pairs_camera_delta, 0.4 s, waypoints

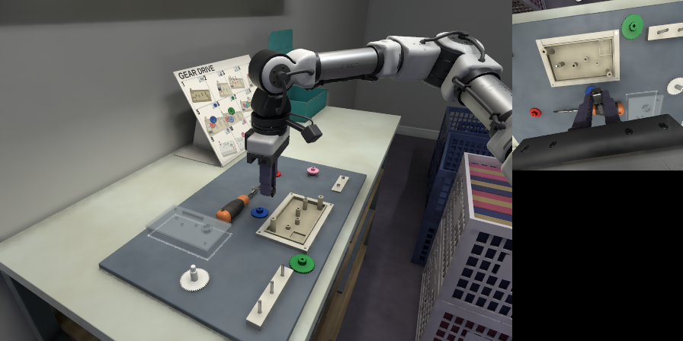R 25 31 618, -1 88 48, -38 44 -82, 19. Camera 418, 0 -88 -47

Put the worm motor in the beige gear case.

position x=+49 y=+43 z=-33 rotation rx=-0.1 ry=+5.1 rz=+2.6 grip=-19
